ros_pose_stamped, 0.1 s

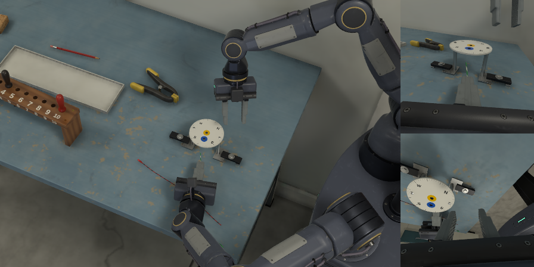R 475 25 143, -26 34 -91, -80 -60 1, 40. L 505 156 44, 37 -91 -21, -93 -38 0, 0. Camera 60 1019 1584, 27 -51 -82, -86 -51 4
right_pose: {position: {x: 0.4748, y: 0.0253, z: 0.1428}, orientation: {x: -0.872, y: 0.439, z: 0.194, w: 0.095}}
right_gripper: {position: 0.0402}
left_pose: {position: {x: 0.5055, y: 0.1561, z: 0.0436}, orientation: {x: 0.644, y: -0.435, z: 0.523, w: 0.350}}
left_gripper: {position: 0.0000}

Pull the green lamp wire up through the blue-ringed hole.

right_pose: {position: {x: 0.4747, y: 0.0255, z: 0.1429}, orientation: {x: -0.872, y: 0.439, z: 0.194, w: 0.095}}
left_pose: {position: {x: 0.5051, y: 0.1568, z: 0.0441}, orientation: {x: 0.646, y: -0.435, z: 0.521, w: 0.349}}
left_gripper: {position: 0.0004}
